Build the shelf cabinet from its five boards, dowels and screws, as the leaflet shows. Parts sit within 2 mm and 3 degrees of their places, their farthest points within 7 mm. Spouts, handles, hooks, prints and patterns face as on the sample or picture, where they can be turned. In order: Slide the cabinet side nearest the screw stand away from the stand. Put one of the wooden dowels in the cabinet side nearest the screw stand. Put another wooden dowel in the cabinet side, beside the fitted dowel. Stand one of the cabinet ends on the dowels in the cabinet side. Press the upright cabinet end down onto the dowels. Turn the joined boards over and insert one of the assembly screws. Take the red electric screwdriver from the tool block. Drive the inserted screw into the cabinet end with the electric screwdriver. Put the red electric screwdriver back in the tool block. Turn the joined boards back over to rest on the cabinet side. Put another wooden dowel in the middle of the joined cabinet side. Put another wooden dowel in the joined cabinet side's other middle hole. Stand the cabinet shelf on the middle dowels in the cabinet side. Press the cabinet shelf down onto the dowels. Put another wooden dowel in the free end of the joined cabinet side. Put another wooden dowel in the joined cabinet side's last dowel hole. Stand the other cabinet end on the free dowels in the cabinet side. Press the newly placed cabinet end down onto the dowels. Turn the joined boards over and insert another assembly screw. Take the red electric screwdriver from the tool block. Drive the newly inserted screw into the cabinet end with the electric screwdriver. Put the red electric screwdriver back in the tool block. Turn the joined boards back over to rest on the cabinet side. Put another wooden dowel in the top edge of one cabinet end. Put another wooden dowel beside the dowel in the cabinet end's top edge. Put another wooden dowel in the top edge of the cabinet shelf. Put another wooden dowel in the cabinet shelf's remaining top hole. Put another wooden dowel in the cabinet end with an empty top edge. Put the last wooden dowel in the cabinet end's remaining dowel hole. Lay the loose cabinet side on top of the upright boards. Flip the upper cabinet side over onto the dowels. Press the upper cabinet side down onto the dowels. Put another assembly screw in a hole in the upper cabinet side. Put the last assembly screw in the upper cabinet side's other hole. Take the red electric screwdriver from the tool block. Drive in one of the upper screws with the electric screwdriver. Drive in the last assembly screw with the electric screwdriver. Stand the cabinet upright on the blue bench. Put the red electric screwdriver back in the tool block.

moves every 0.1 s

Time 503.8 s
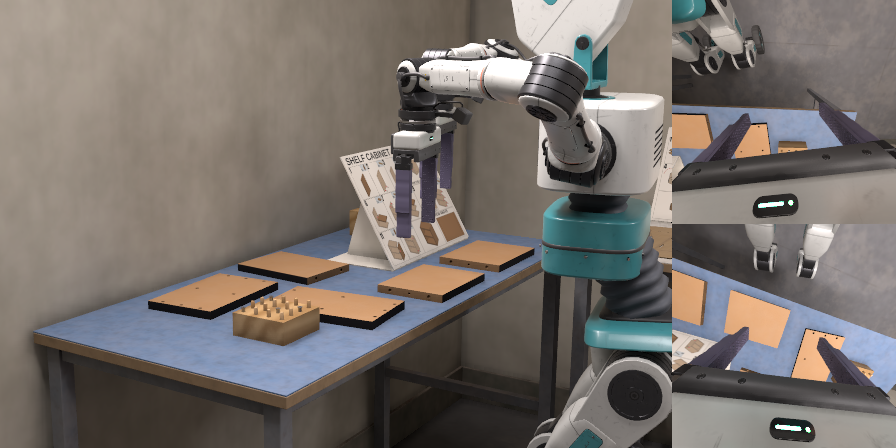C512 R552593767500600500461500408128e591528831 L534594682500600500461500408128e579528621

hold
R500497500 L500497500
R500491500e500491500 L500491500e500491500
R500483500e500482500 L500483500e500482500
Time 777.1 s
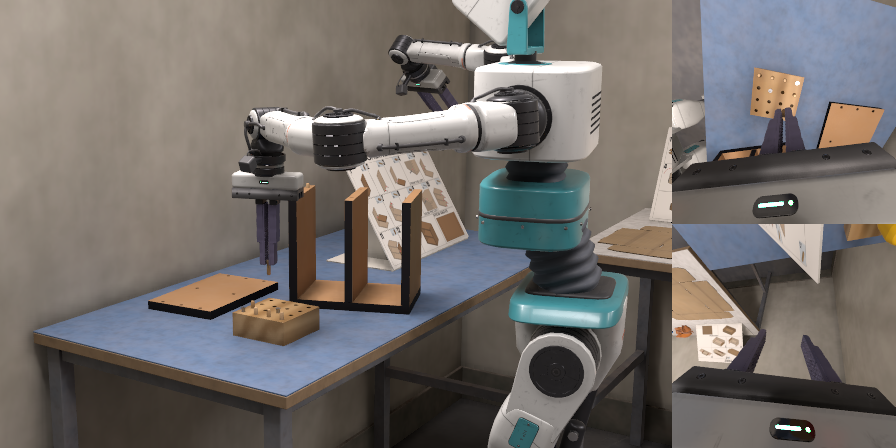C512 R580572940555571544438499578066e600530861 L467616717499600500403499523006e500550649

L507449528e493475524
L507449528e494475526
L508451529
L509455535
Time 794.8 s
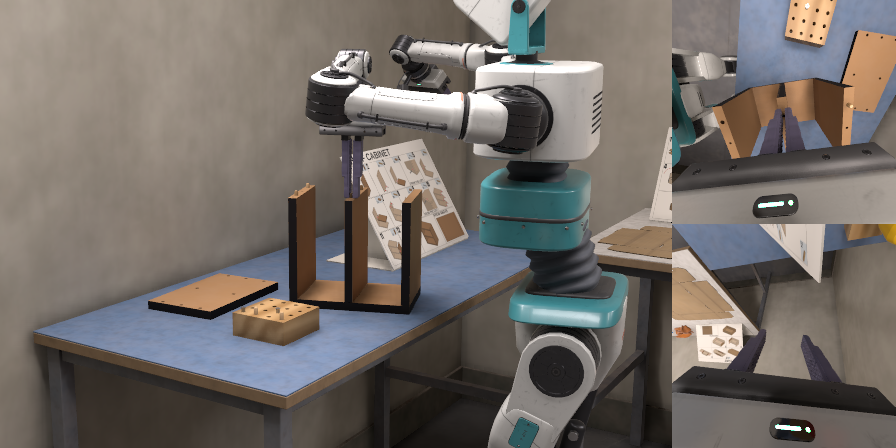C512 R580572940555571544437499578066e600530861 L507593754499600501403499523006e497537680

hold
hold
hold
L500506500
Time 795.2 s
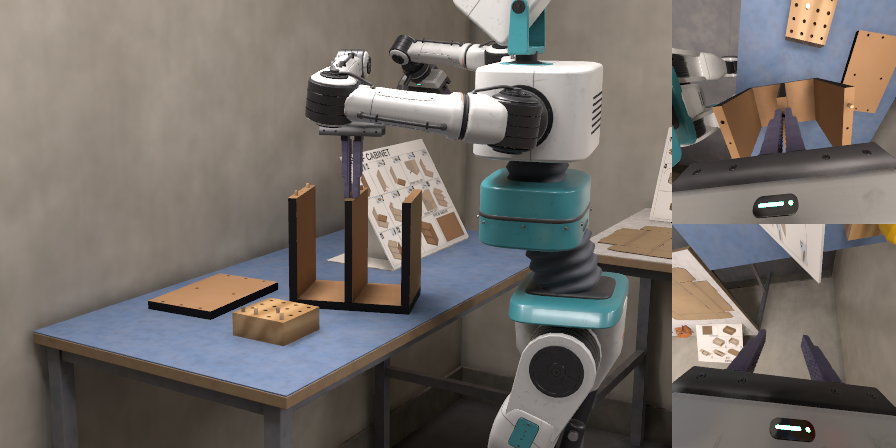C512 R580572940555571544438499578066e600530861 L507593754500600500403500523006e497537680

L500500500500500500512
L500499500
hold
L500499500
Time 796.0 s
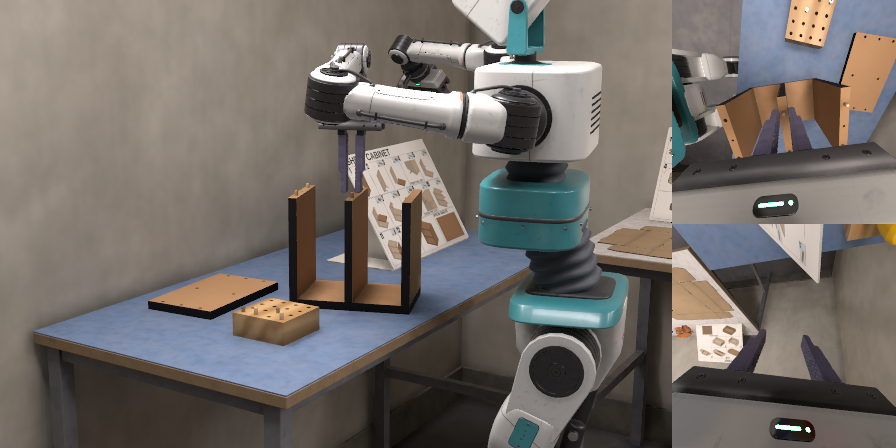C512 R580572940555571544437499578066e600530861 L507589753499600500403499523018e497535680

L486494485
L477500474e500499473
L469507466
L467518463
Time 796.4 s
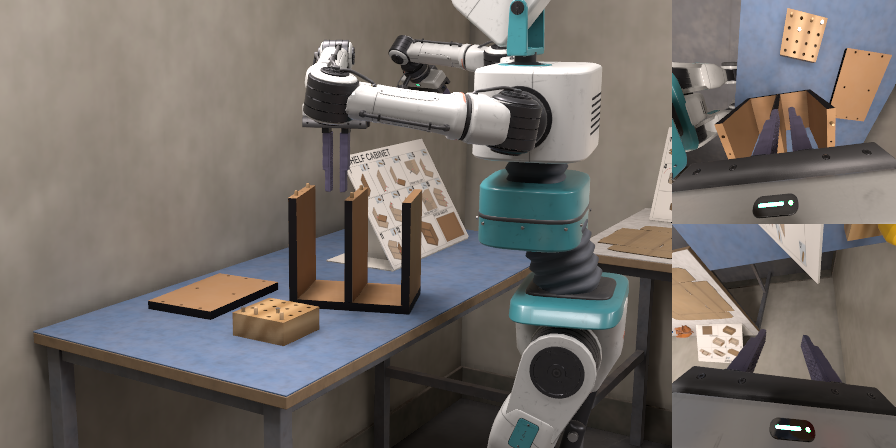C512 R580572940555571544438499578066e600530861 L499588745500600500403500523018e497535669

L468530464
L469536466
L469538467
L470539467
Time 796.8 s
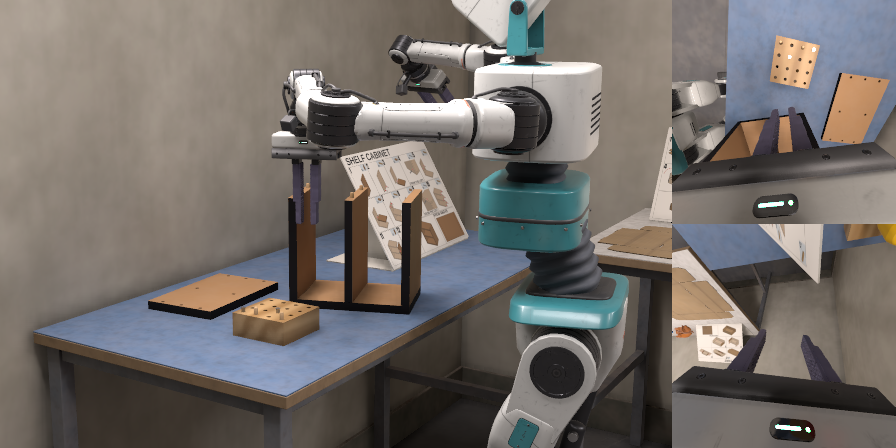C512 R580572940555571544438499578066e600530861 L483604728500600500403500523018e498544654

L470540467e507513477
L470539468
L471538468
L473537469
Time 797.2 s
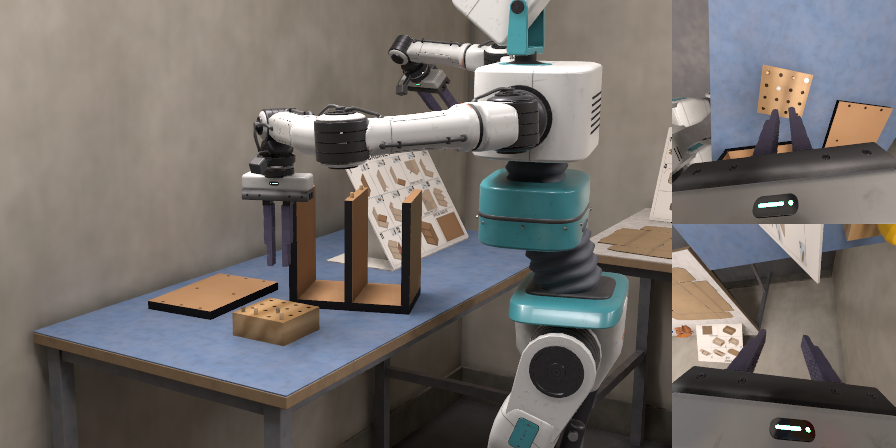C512 R580572940555571544438499578066e600530861 L470621713500600500403500523018e501551645

L475533472
L481524480
L487516487
L494508493
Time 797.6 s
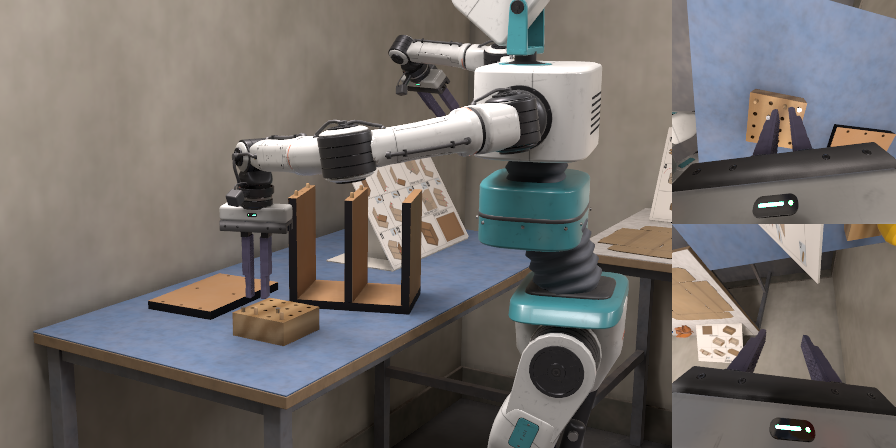C512 R580572940555571544437499578066e600530861 L461633704500600500403500523018e503555642

hold
hold
hold
hold
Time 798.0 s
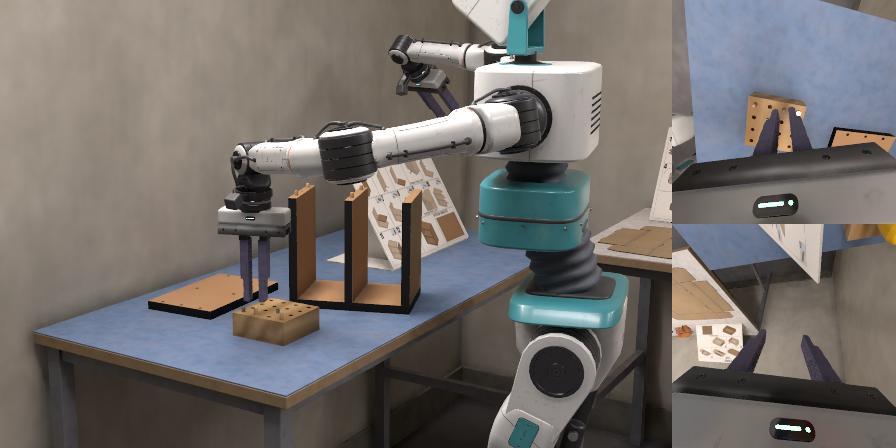C512 R580572940555571544438499578066e600530861 L461633703500600500403500523018e503555642

L500505500
L500511500
L500513500
L500511501500500500482
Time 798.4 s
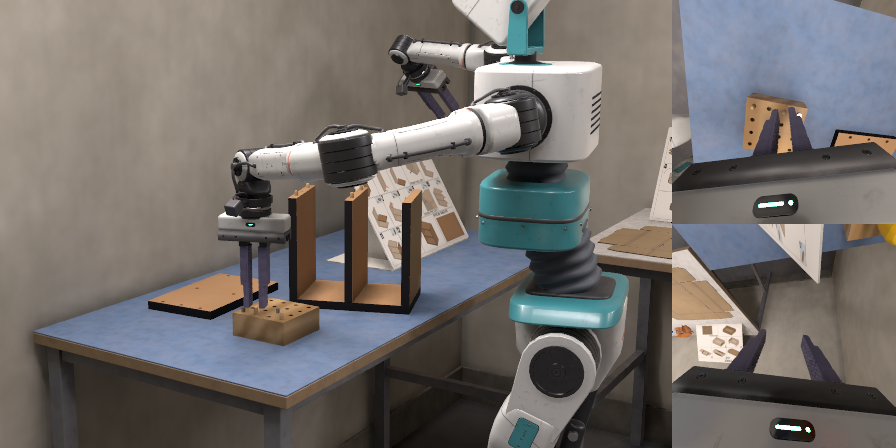C512 R580572940555571544438499578066e600530861 L461637703500600500403500523018e503557642

L500506501
L500502500
hold
hold
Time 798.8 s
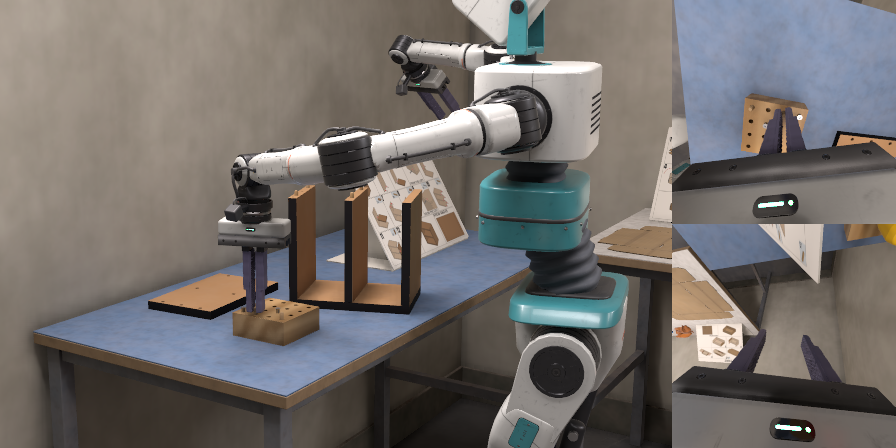C512 R580572940555571544438499578066e600530861 L461638703500600500403500523006e503558642

hold
L500498500
L500490500
L501480501
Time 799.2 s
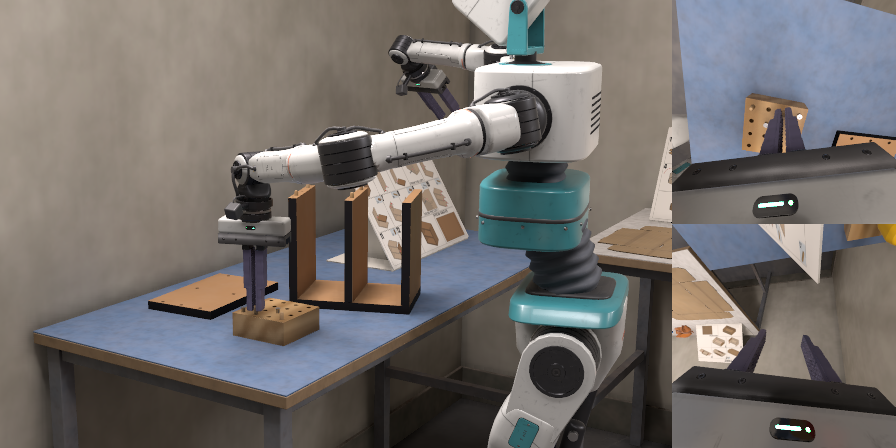C512 R580572940555571544438499578066e600530861 L461637703500600500403500523006e503557642

L506472505
L513469511e499485499
L522465519
L530462525
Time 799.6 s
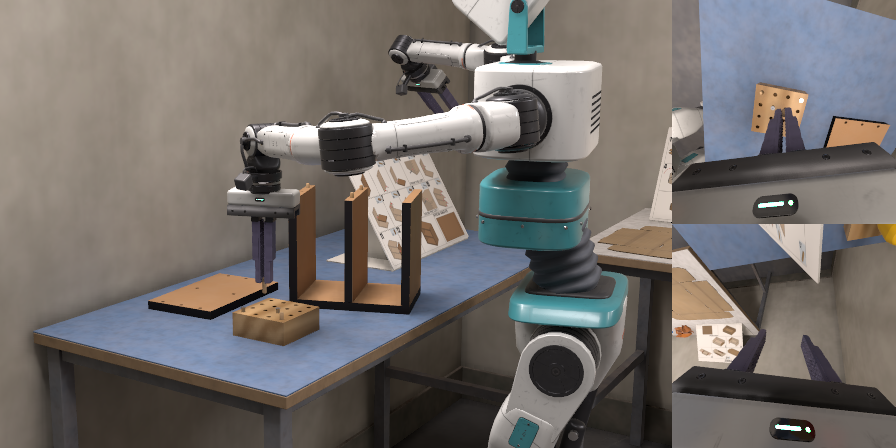C512 R580572940555571544437499578066e600530861 L466623708499600500403499523006e503551642

L533460528
L534460529
L534459529
L535459529e493481521
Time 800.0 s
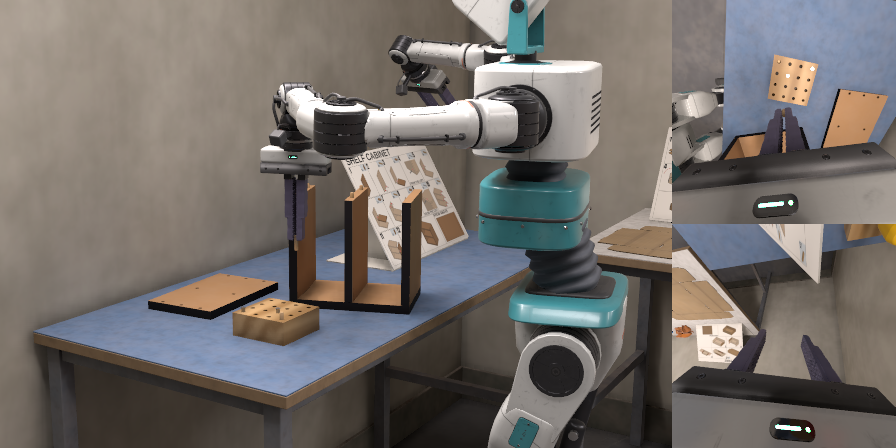C512 R580572940555571544438499578066e600530861 L481605721499600500403499523006e500545648

L535460529e494477523
L535461529
L538466531
L540472534
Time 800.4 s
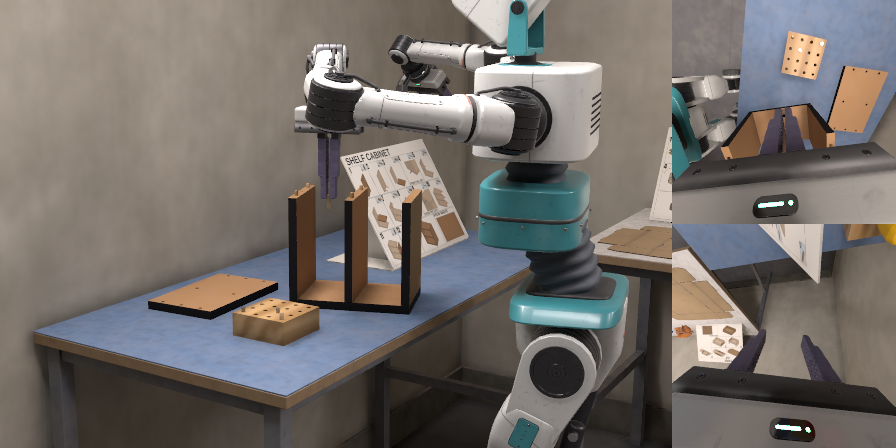C512 R580572940555571544438499578066e600530861 L498588734499600500403499523006e498535660

L542480537500500499500
L545488538
L546495539e503487545
L546499539
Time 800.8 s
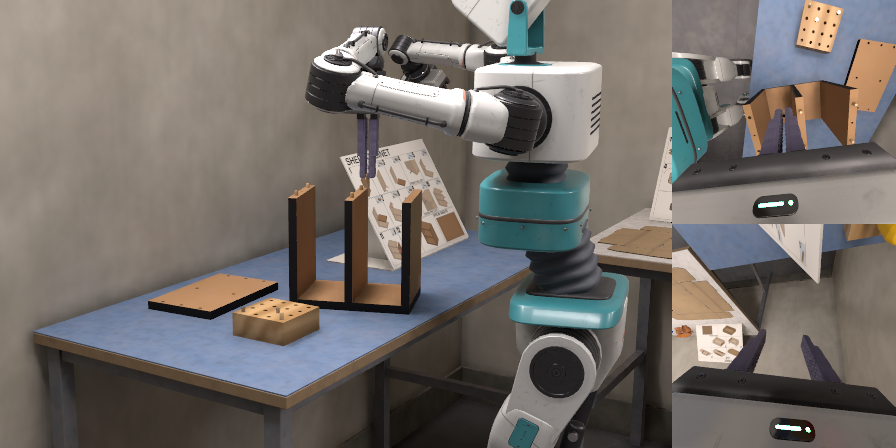C512 R580572940555571544438499578066e600530861 L517582750499600499403500523006e498529680

L545500539
L544500537
L538501532
L530503525
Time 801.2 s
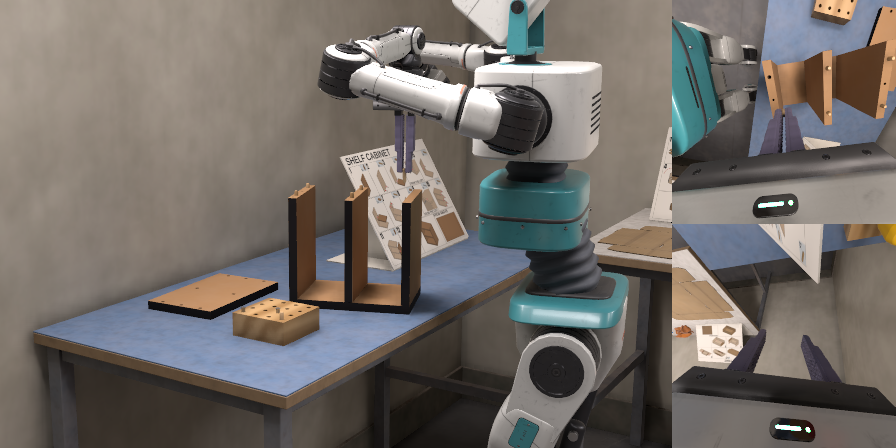C512 R580572940555571544437499578066e600530861 L537582766500600499403500523006e503526700

L517508514
L507512506
L502509502
hold
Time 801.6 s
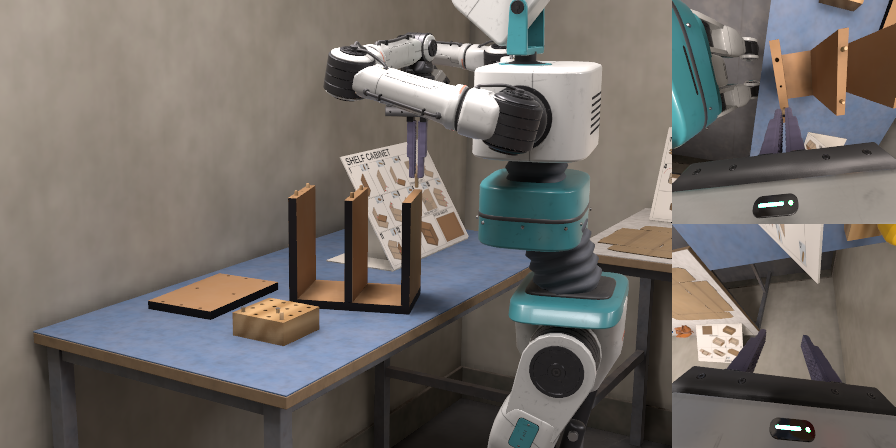C512 R580572940555571544437499578066e600530861 L541586770500600500403500523006e505527705

hold
hold
L499505500
L499510500
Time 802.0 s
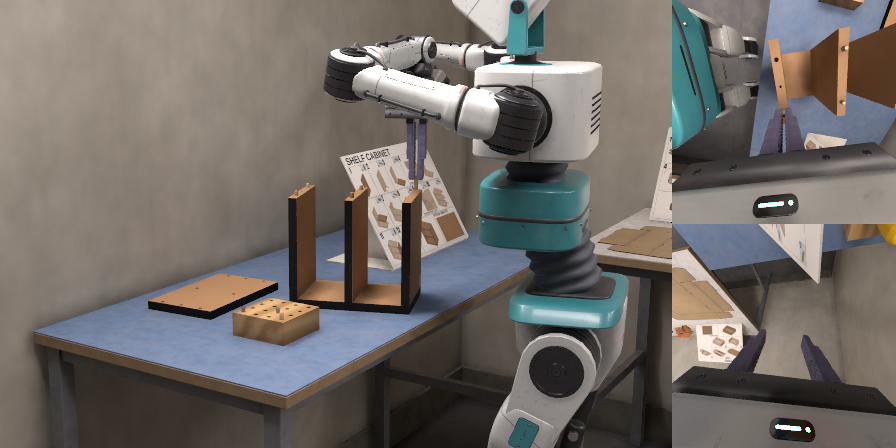C512 R580572940555571544438499578066e600530861 L541587770500600500403500523006e505528705

L500512500
L500512500e499502499
L500513500
L500514500
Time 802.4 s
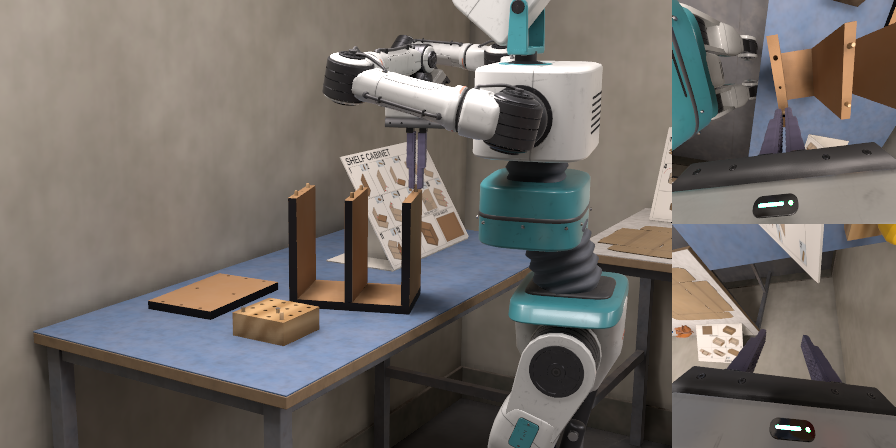C512 R580572940555571544438499578066e600530861 L541591771500600500403500522006e504529705

L500515499
L500515499
L500513499
hold
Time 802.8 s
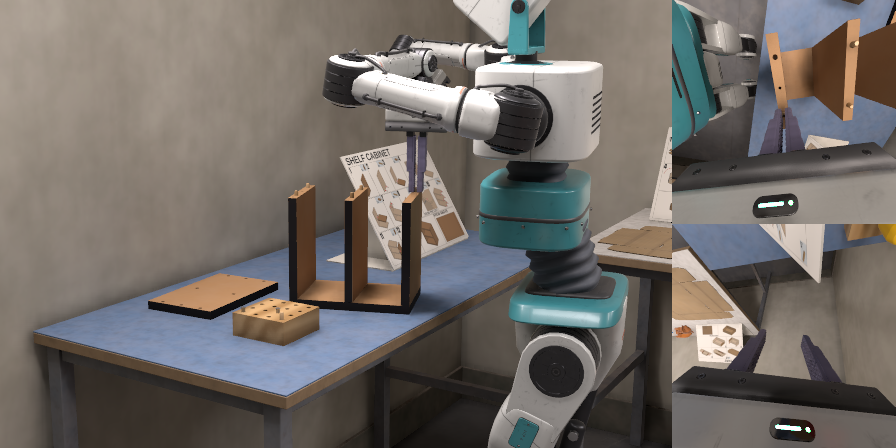C512 R580572940555571544437499578066e600530861 L541593771500600501403499522006e504530705

hold
L500506499
L500500500500501500512
L500499500
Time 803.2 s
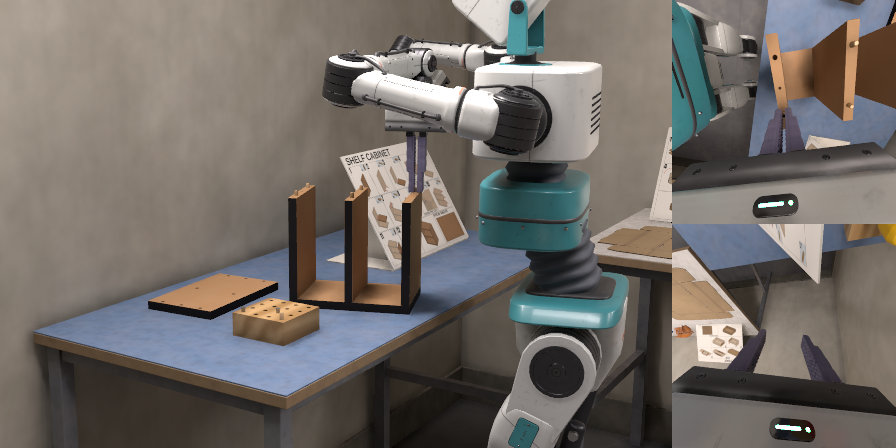C512 R580572940555571544438499578066e600530861 L541593771500600500403500523006e504531705

L500499500500500500500
hold
L500498500
L500490499
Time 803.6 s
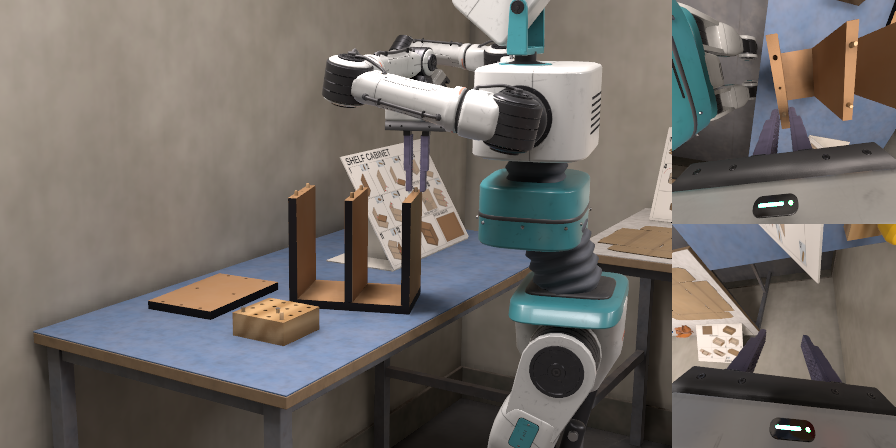C512 R580572940555571544438499578066e600530861 L541593771500600500403500523018e504530705

L498483498
L492484491
L483488482
L474489470
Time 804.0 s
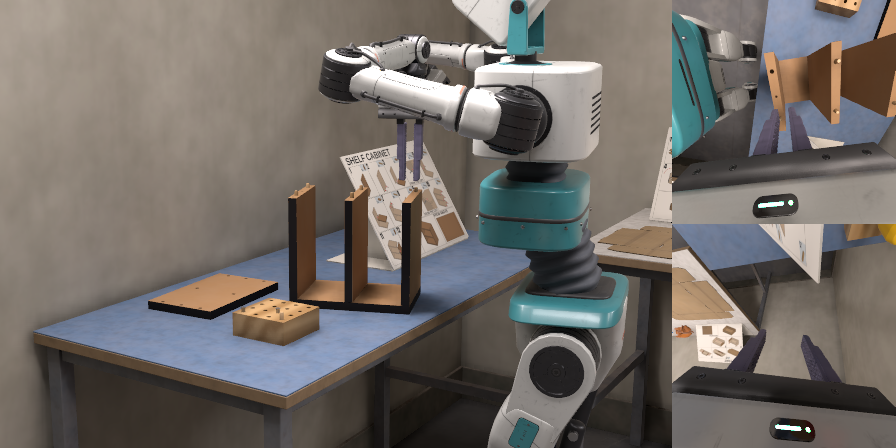C512 R580572940555571544438499578066e600530861 L536585765500600501403500523018e503528700

L466491462
L462499457e488506448
L461509457e491510446
L463521459e495515450
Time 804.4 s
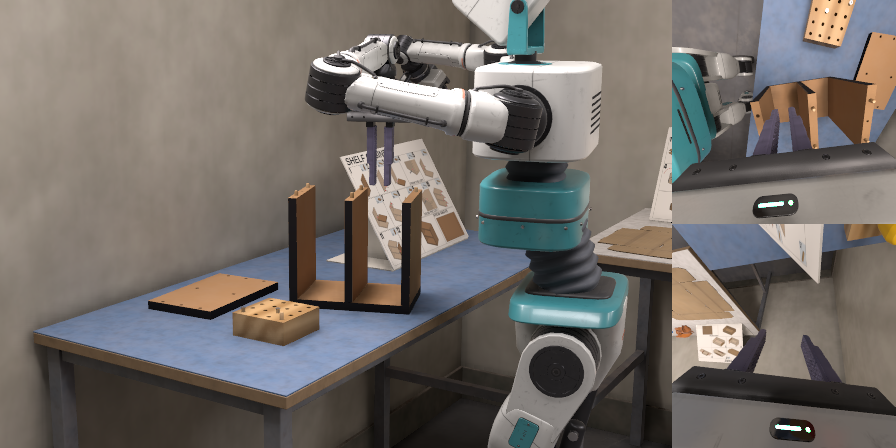C512 R580572940555571544438499578066e600530861 L519587746500600501403500523018e497531678

L466530461
L466533462
L466534462
L467534462
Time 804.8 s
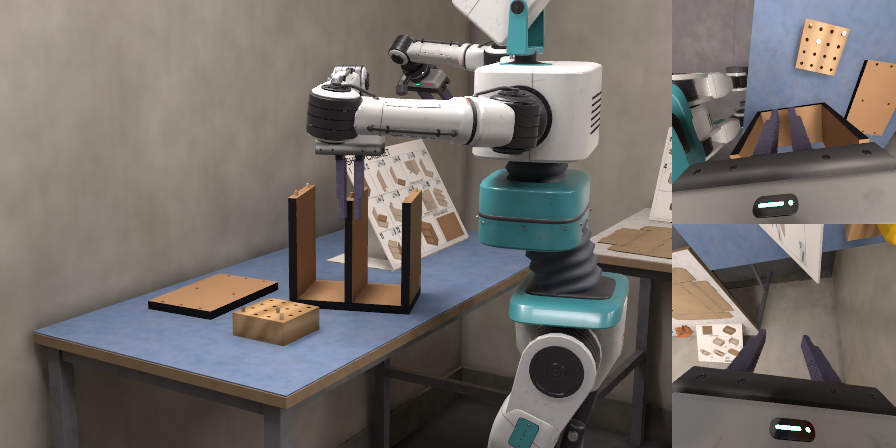C512 R580572940555571544438499578066e600530861 L504602729500600500403500523018e498541657

L467534463
L466534463
L466534463e514510467
L466534463
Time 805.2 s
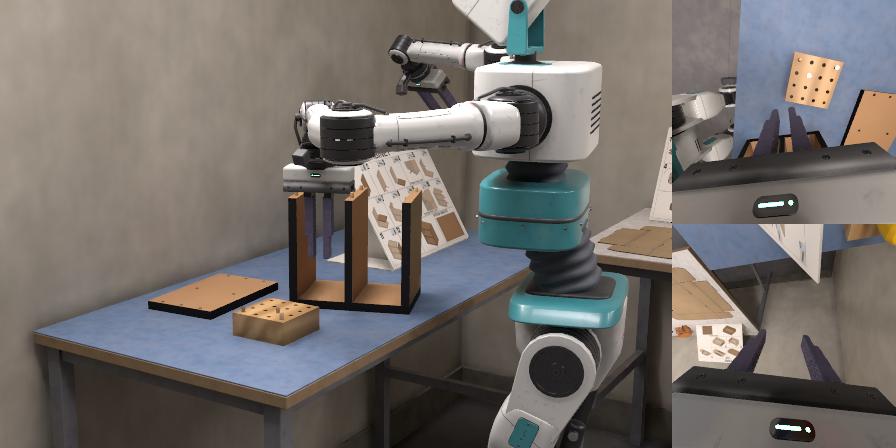C512 R580572940555571544438499578066e600530861 L489617713500600500403500523018e503548640

L467533463
L469532465
L471529468
L478521476
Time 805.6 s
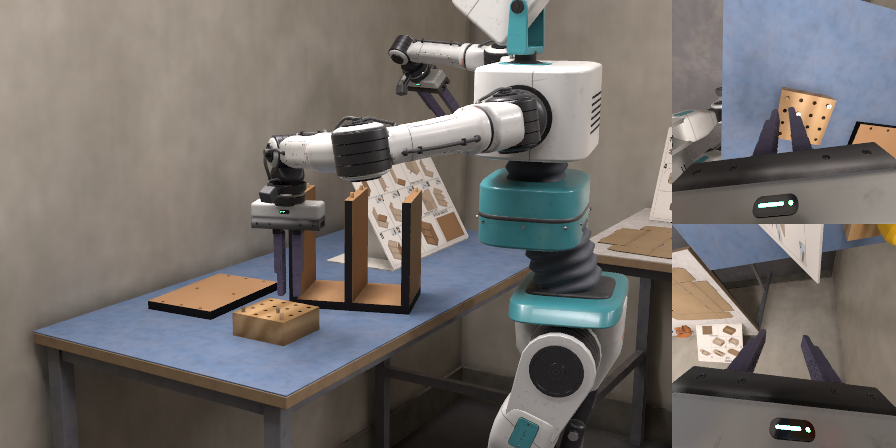C512 R580572940555571544437499578066e600530861 L476631698501600500403501523018e509552632

L486514484
L493507492
hold
hold
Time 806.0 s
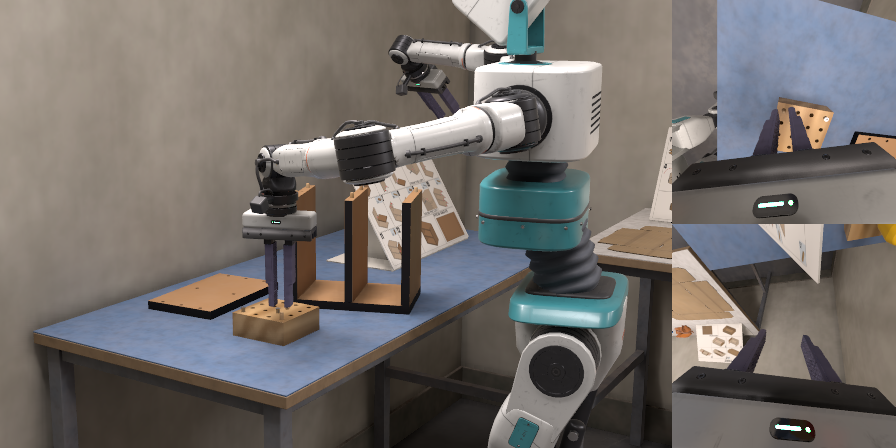C512 R580572940555571544438499578066e600530861 L473633695500600500403500523018e510554630

hold
hold
L500506501
L501511501
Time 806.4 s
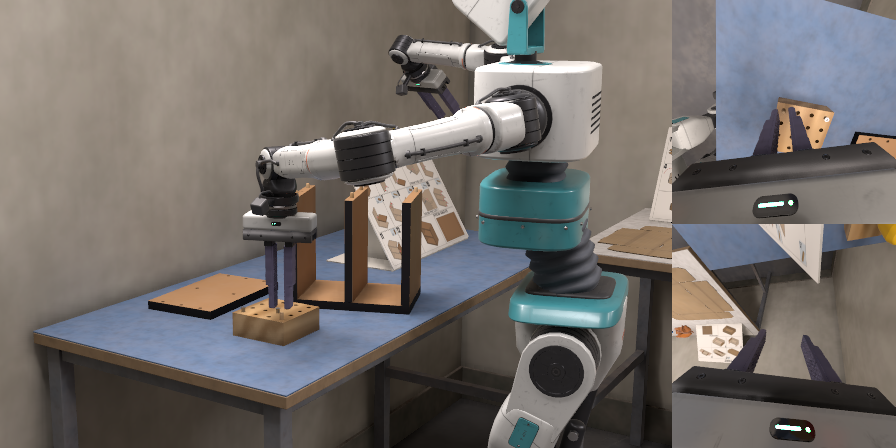C512 R580572940555571544438499578066e600530861 L473635695500600500403500523018e510554630

L501512501
L500511500500500500482
hold
L500502500
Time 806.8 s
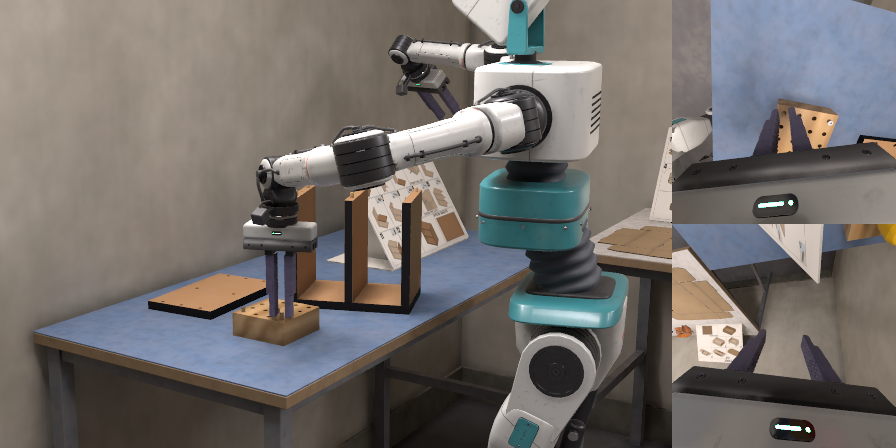C512 R580572940555571544438499578066e600530861 L473638695500600500403500523018e509556631

hold
L500500500
hold
L500498500
L500489500
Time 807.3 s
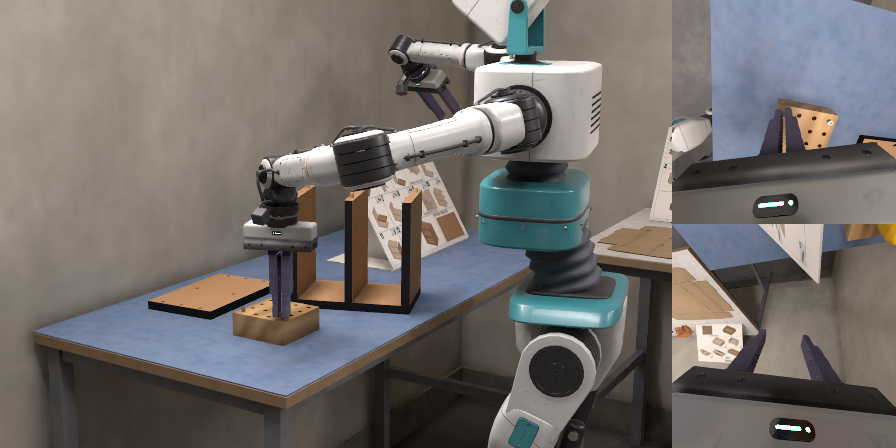C512 R580572940555571544438499578066e600530861 L473638695500600500403500523006e509556631

L501479501
L507473506
L515471512e498488501
L524467520e495487506
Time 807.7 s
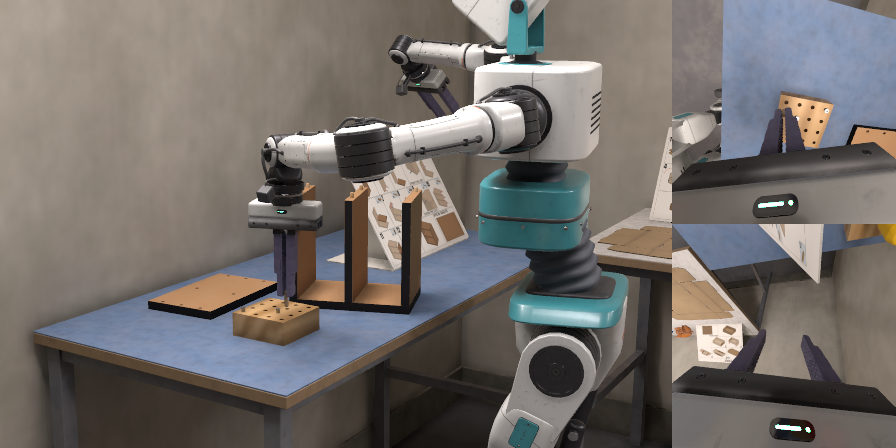C512 R580572940555571544438499578066e600530861 L477627698499600500403499523006e509552630

L532464527e492487511
L536463531
L537463531
L537462531
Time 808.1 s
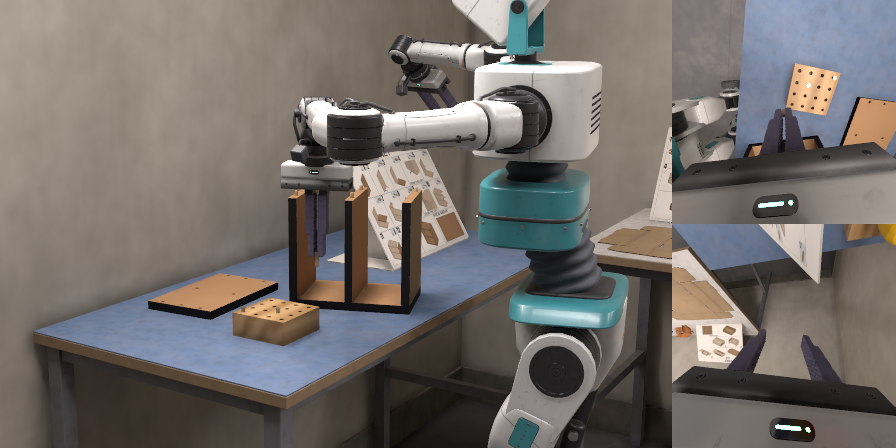C512 R580572940555571544438499578066e600530861 L490613709499600500403499523006e505546636

L537462531
L537462531
L537462532e489475536
L538463532
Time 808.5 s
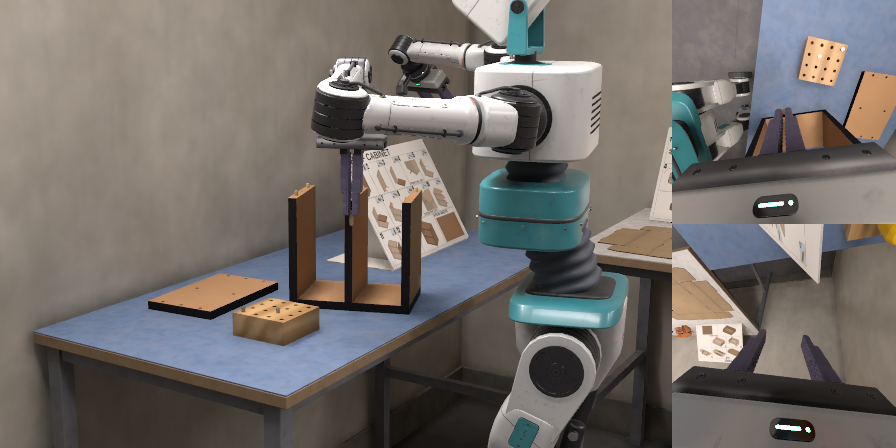C512 R580572940555571544438499578066e600530861 L508594724499600500403499523006e500537651

L539466532
L541475535
L542485537
L538494532
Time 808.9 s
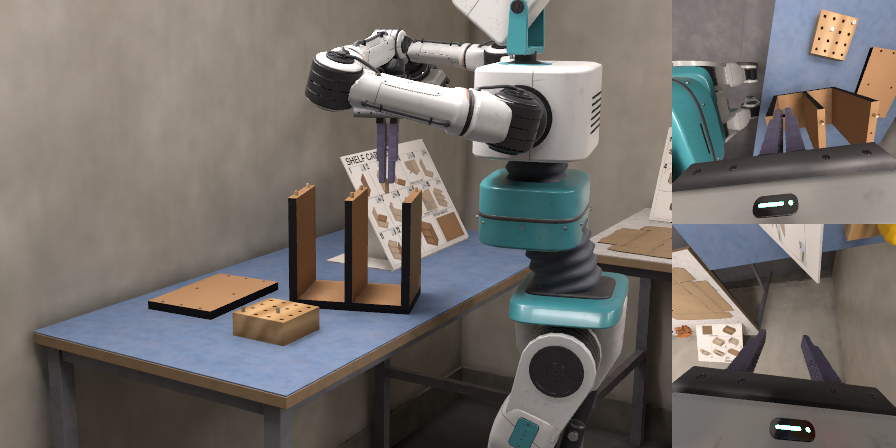C512 R580572940555571544437499578066e600530861 L526582739499600500403499523006e498527672

L530501525
L518508515
L508513507
L502510502
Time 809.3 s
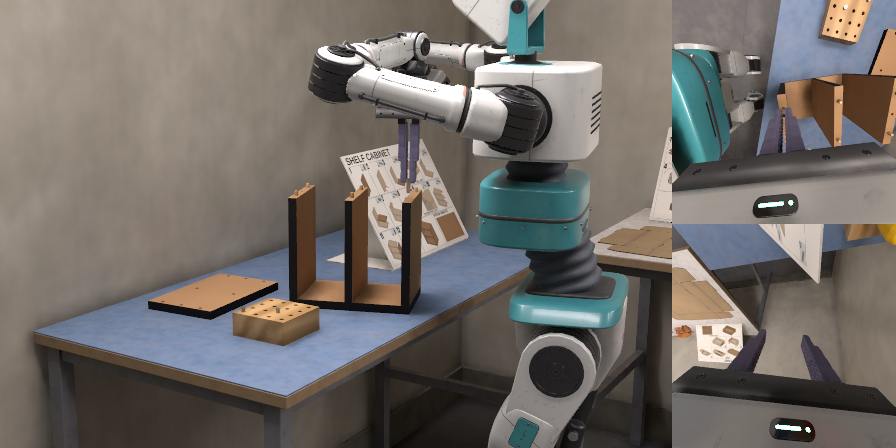C512 R580572940555571544437499578066e600530861 L535584747500600500403500523006e499527682

hold
L500500500
hold
hold
L500504500
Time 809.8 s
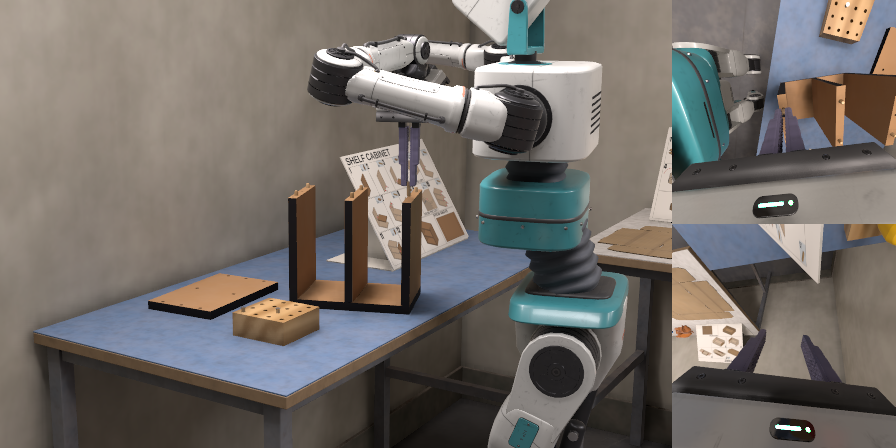C512 R580572940555571544438499578066e600530861 L536586747500600500403500523006e498527682

L501509500e500501500
L501512500
L500512500
L500513500
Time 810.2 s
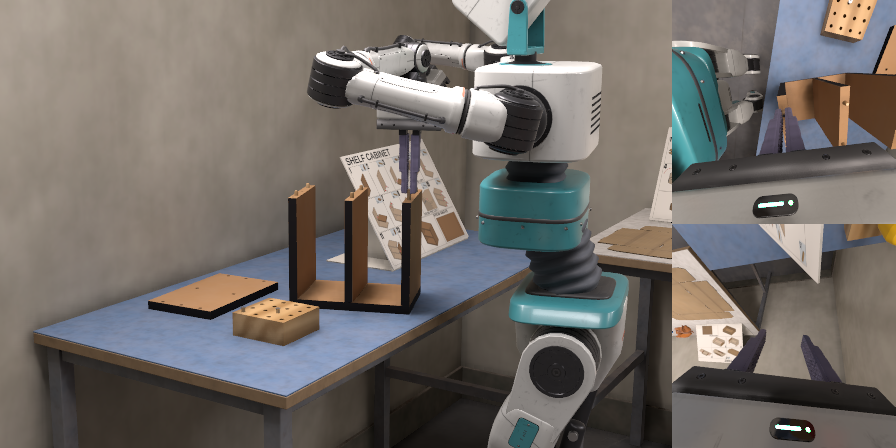C512 R580572940555571544438499578066e600530861 L536590747500600500403499523006e498529682

L500514500
L500515500
L500515499
L500512499
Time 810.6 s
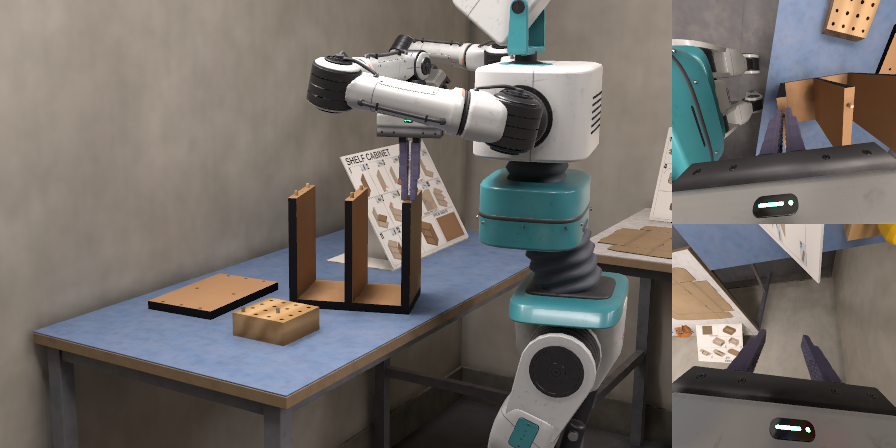C512 R580572940555571544437499578066e600530861 L536593747500600501403499523006e498531682

L500512499
hold
hold
R495500493497496499528 L500506500
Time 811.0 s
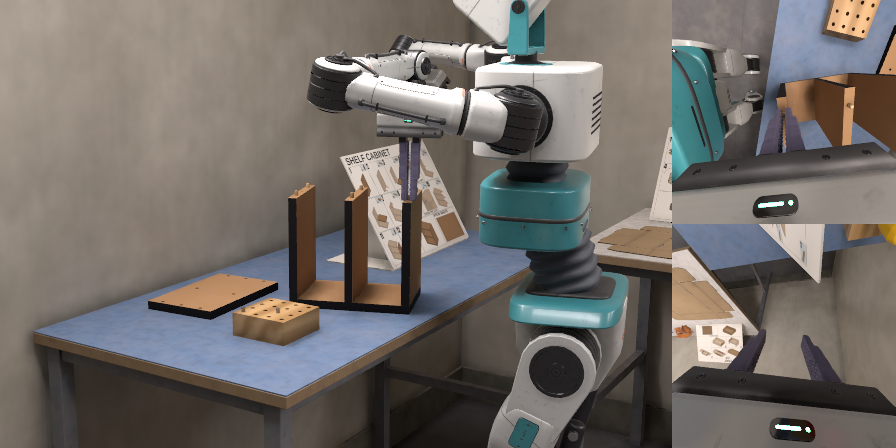C512 R580572940555571544437499578066e600530861 L536593747500600500403500523006e498531683

R489501484493491497500 L500500500500500500512
R484501474488486495500 L500499500
R480502465484481494500 L500497501
R477502459483478493500e508494500 L499490500
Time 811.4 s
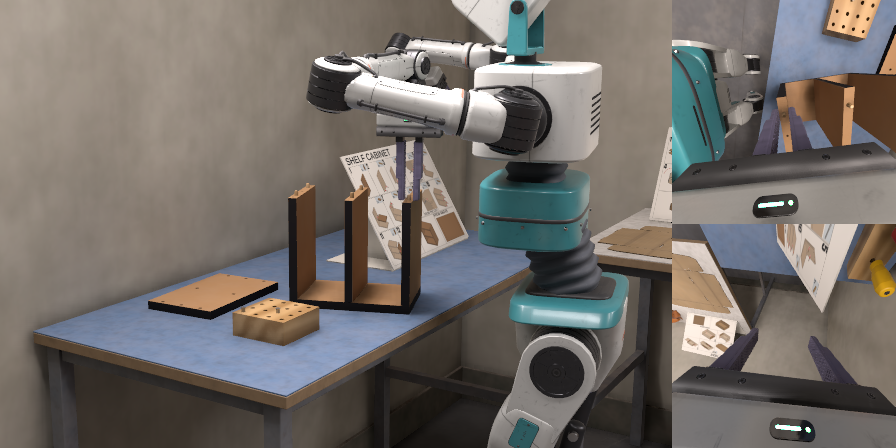C512 R573573929550575543423516562094e604530862 L536593747500600500403500523018e498530683

R476503457482478493500e502493499 L497482499500500500540
R476503457481478493500 L486482495500501500540
R475503457481477493500 L474486491500502500540
R475503456482476493500e493495498 L459490487500503500536
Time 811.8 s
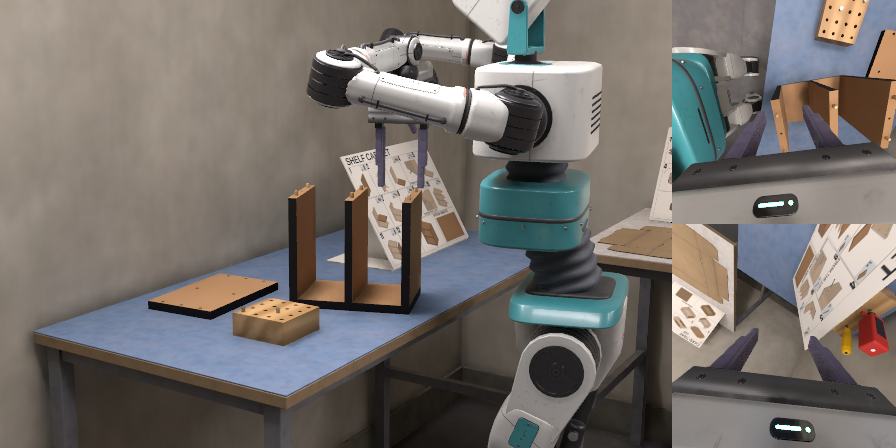C512 R563574910544581539410537524094e604528862 L530586745500600500403500524079e498528678

R475503456483475494500e492491497 L449496484500504500500
R475503456483475494500e490491496 L447511483500504500500
R475503456484475495500e489490495 L449526483500504500500
R475503457484475496500e489487494 L451535484500504501500
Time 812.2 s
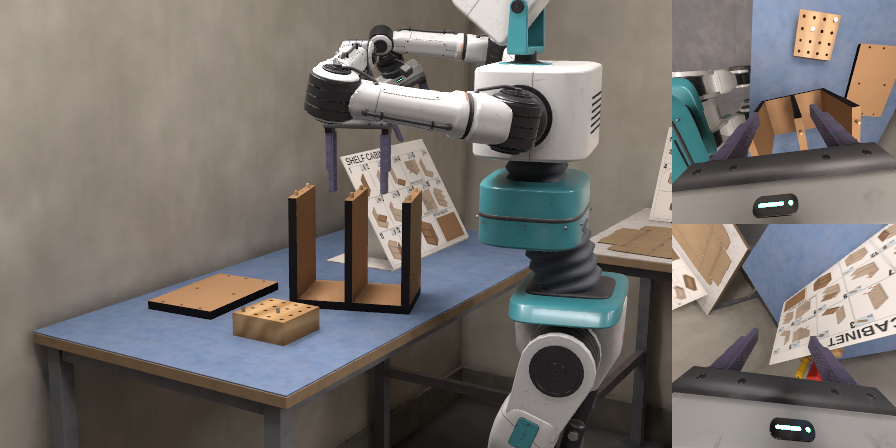C512 R551575891537586534414546478094e601524860 L507590738501600500405501530094e497535664

R476503457485475496500e488489494 L452538485500504501500
R475502457485474496500e486493494 L453540485500505501500
R475503457485473496500e484491492 L453540485500505501500
R475503456486473497500e484489491 L452539486500504501500
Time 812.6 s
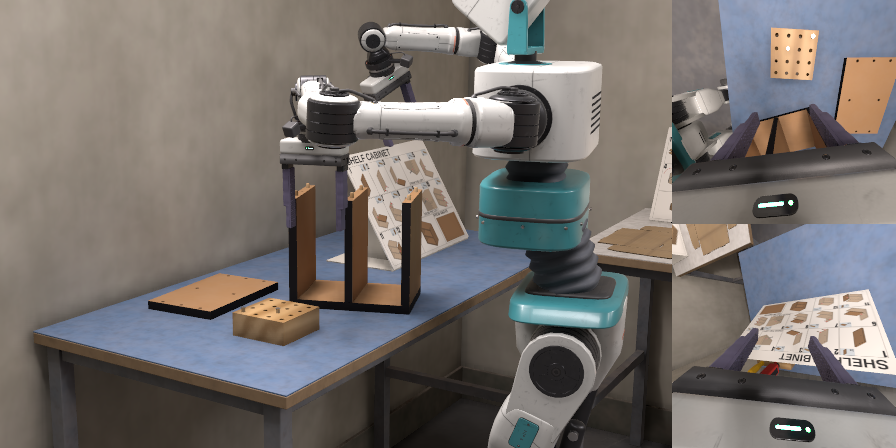C512 R540576872531591527434541437094e595519857 L486607731501600500407501537094e498544657

R475502456487473498500e484493492 L453539486500504501500
R475502457488473498500e483496492 L455538486500504501500
R475503458489473498500e482497491 L459535487500503502500
R475502457489472499500e482498491 L469526491501503502500
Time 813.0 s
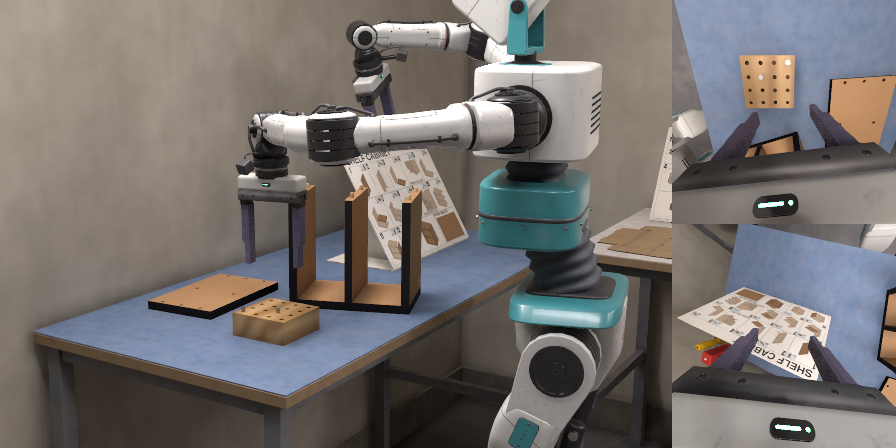C512 R529577852524595522469529409094e587516853 L466623725501600499409501542094e498551657

R475502457489472499500e481498490 L480516495
R476502457490472500500 L490508499500501501500
R475502457490472500500
R475502457491471501500
